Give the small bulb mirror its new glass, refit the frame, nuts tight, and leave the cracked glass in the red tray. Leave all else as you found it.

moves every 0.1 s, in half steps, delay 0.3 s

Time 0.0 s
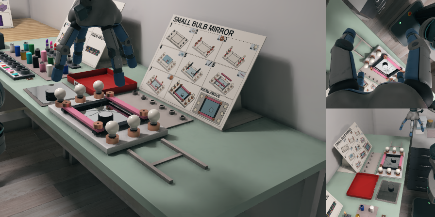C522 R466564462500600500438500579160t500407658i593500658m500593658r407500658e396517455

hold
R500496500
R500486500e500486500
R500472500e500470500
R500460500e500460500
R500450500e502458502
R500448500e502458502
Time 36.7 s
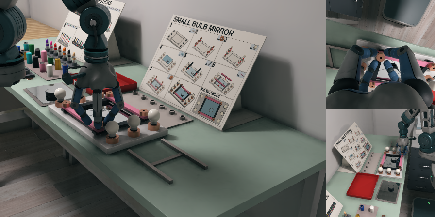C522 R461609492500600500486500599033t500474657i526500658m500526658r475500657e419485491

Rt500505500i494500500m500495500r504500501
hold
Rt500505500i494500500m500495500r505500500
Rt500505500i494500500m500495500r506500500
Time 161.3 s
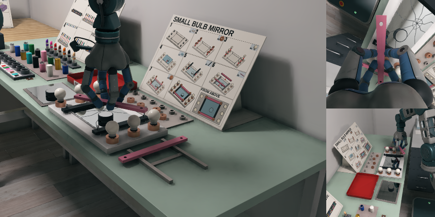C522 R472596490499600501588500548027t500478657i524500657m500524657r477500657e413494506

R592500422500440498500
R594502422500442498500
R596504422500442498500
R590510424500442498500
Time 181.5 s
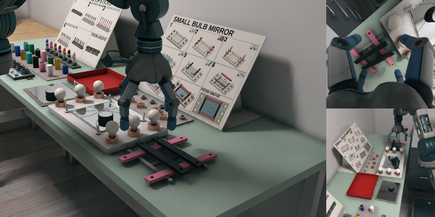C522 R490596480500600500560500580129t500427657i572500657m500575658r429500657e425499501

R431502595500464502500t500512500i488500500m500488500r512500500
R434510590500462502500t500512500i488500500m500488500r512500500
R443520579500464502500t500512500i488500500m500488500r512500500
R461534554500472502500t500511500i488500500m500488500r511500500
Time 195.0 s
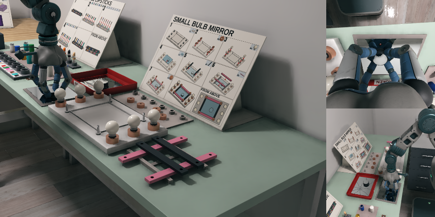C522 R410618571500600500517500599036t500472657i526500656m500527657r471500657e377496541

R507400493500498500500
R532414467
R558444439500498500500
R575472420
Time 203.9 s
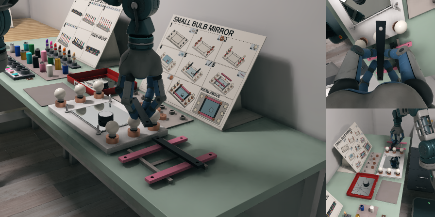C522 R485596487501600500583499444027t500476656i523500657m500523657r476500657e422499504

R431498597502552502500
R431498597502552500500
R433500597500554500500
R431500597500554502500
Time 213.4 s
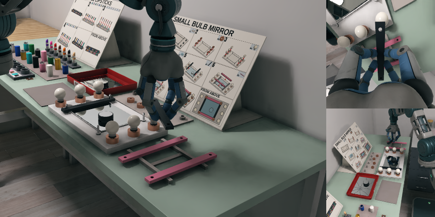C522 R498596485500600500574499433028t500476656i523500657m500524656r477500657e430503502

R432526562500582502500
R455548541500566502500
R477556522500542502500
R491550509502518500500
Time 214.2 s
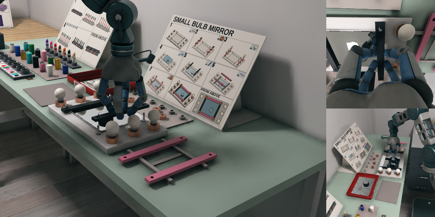C522 R475609505500600500490500400028t500476656i523500657m500524656r477500657e418501512

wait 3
R500498500
hold
hold
Rt500512495m501479490
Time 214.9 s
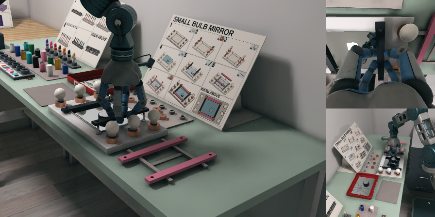C522 R475610505500600500490500400028t500477656i523500657m500524656r477500657e418502512

Rm501479490
Rm501479489
R502500502500502500500m501479489
R502502502500504500500m501479489
R502506500m501479490
R500510500m502479490
R500512500m502479489
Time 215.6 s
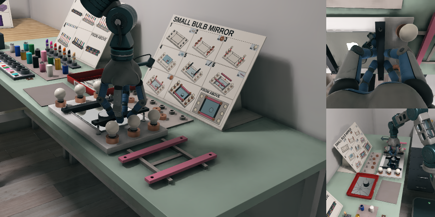C522 R476610505500600500489500401028t500476656i523500657m500524656r477500657e418502512

R500512500m502479489
R500510500m502479489
R500510500m502479489
R500510500m502479489
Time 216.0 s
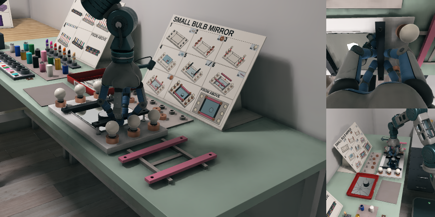C522 R476612505500600500488500401028t500476656i523500657m500524656r477500657e419503512

R500510500m502479489
Rm502479489
Rm502479489
R500502500m502479489
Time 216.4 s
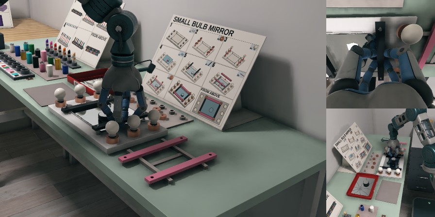C522 R476614505500600500488500401028t500476656i523500657m500524656r477500657e420504511

Rm502479489
Rt500509496i484500492m501484492r516500492
Rt500503499i494500498m501495498r505500498
R500504500t500499500i501500500m500501500r499500500
Rt500497500i503500500m500503500r497500500
R498498500t500495500i505500500m500504500r495500500
R498478500t500492501i508500500m500507500r491500501
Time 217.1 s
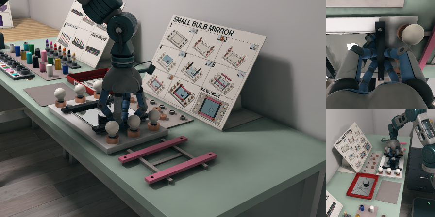C522 R476614505500600500488500401030t500476656i525500657m500525657r476500657e420504511

R502450498t500491501i508500500m500507500r490500501
R512424486t500496500i504500500m500505500r494500500
R526414472t500499500m500502500r498500500
R548438443
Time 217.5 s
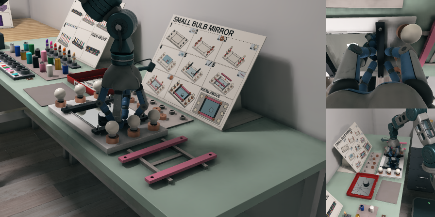C522 R476609505500600500489500401045t500468657i532500657m500532657r469500657e418501512

R569470419e553518458
R579492406e566534450
R581498403
R579500406
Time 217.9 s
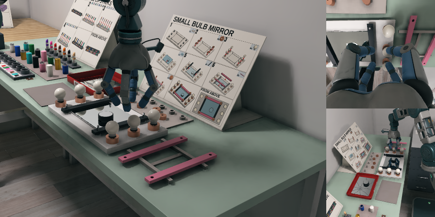C522 R486596494500600500489500401048t500467657i533500657m500534657r466500657e422500507

R579504406
R579506406
R576512408
R560536427
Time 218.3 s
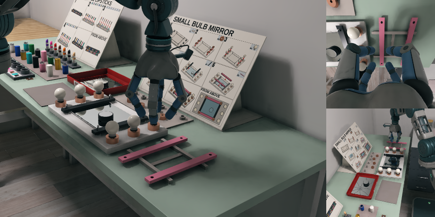C522 R503596474499600500488500401048t500467657i533500657m500534657r466500657e438508494

R541562450
R521566479499498496500
R507558495
R500534502
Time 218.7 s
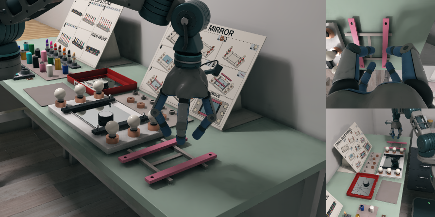C522 R517603458499600500488500401048t500467657i533500657m500534657r466500657e452519482

hold
hold
hold
R498520498500502500500e502516500
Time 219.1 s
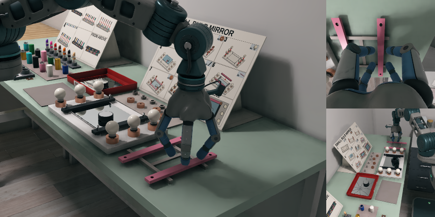C522 R518611457500600500489500401048t500467657i533500657m500534657r466500657e453523481

R497538496
R498542498
R500534500
R500520500
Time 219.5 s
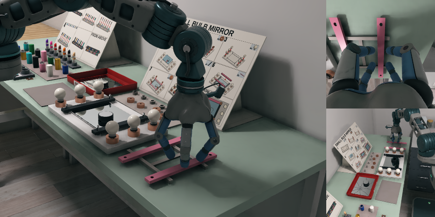C522 R517615457500600500488500401048t500467657i533500657m500534657r466500657e454525481

hold
hold
hold
Rt500504500i496500500m500496500r504500500
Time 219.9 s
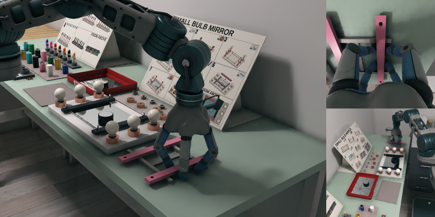C522 R517620457500600500488500401048t500467657i533500657m500534657r467500657e455527480

hold
Rt500504500i496500500r504500500
Rt500504500i496500500m500496500r504500500
Rt500504500i496500500m500496500r504500500
Rt500504500i496500500r504500500
Rt500504500i496500500m500496500r504500500
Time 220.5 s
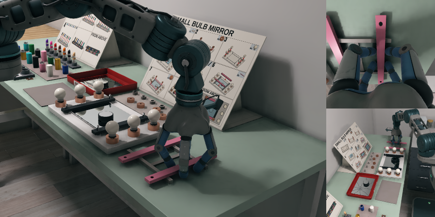C522 R517620457500600500488500401039t500471657i529500657m500529657r471500657e455527480

Rt500499500i501500500m500496500r504500500
Rt500501500i499500500m500499500r501500500
Rt500506497i490500496m500492496r509500496
Rt500512495i481500492m500484492r517500492
Rt500515493i477500489m500479489r522500489
R500496500
R500476500t500513494r520500490
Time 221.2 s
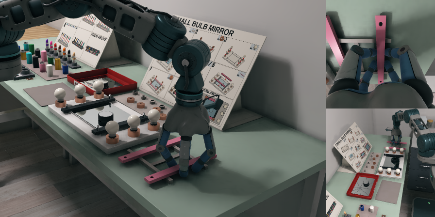C522 R517620457500600500488500401030t500476656i524500657m500525656r476500657e455527480

R500452500m500481491
R498422500
R495404505500496500500
R469412525500478502500
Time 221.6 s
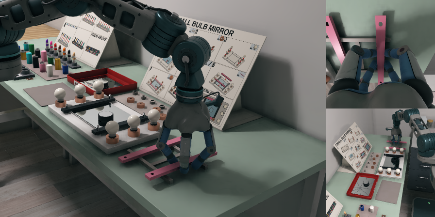C522 R517615457500600500488500401028t500477656i524500657m500524656r477500657e454525481

R440436547500458502500
R420466564500448500500
R411486571500444502500e420452562
R407498572500442502500
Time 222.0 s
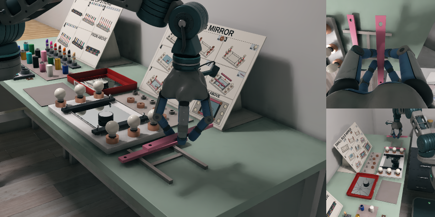C522 R511598462501600500504500400028t500477656i524500657m500524656r477500657e445513486

R408500574500444502500
R408500574500444502500
R408500574500444502500
R407500572498444502500
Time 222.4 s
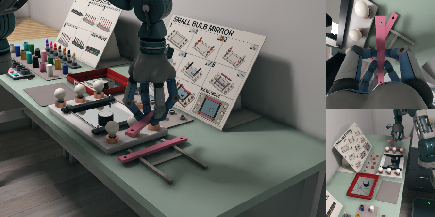C522 R491596477501600500544500410028t500477656i524500657m500524656r477500656e428502498

R407500572498444502500
R407500572500444502500
R407500572500444502500
R409504572500444502500
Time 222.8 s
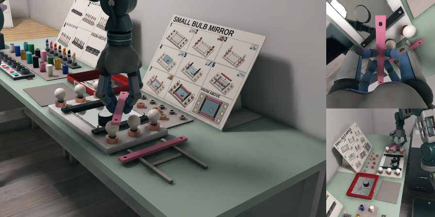C522 R471596492501600500577499437028t500477656i524500657m500524656r477500656e410494508

R415514569500446502500
R435536552500454502500
R458556534500466502500
R480556517500482502500e514520502
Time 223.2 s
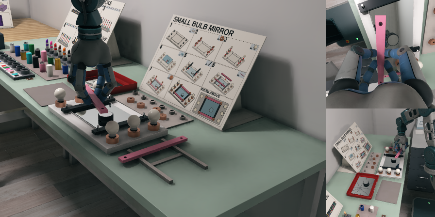C522 R451597507501600500596499474028t500477656i524500657m500524656r477500656e393489514

R493544505
R498524500500498500500
hold
R502500500
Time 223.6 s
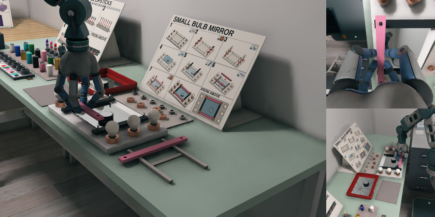C522 R445608511500600500599500490028t500477656i524500657m500524656r477500656e395492516

hold
hold
R500502500500502500500
R500504498
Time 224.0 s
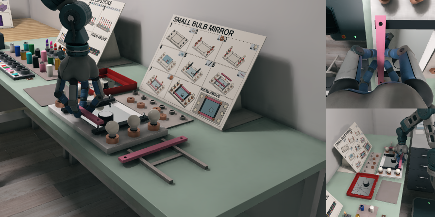C522 R445610511500600500600500490028t500477656i524500657m500524656r477500656e396492515

R500506498500502500500
R500508500t500512495i479499489m501482491r520499490
R500510500
R500512500
